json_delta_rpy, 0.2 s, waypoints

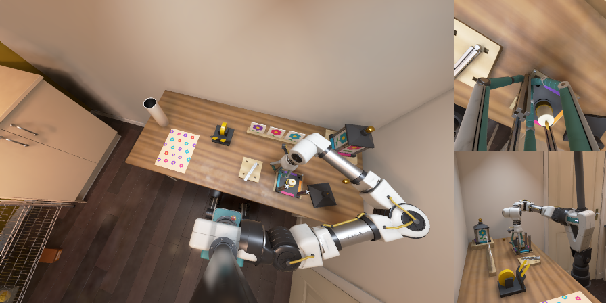R 411 -247 889, -1 1 -100, -7 -100 -1, 8, tips 0 -22 198, 4 3 199, -5 2 199. Base. Camera 146 2 1746, 35 7 -93, 19 -98 -1

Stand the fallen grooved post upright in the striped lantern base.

{"arm": {"position": {"x": -0.4, "y": 0.6, "z": 8.4}, "rotation": {"roll": -0.1, "pitch": 0.0, "yaw": 0.0}, "grip": 0.04, "thumb": {"thumb_x": 0.0, "thumb_y": 8.1, "thumb_z": -1.9}, "index": {"index_x": -12.0, "index_y": -7.5, "index_z": -5.5}, "middle": {"middle_x": 12.5, "middle_y": -7.0, "middle_z": -6.0}}, "base": {"forward": 0.0, "left": -0.2, "turn_left": 0.0}}
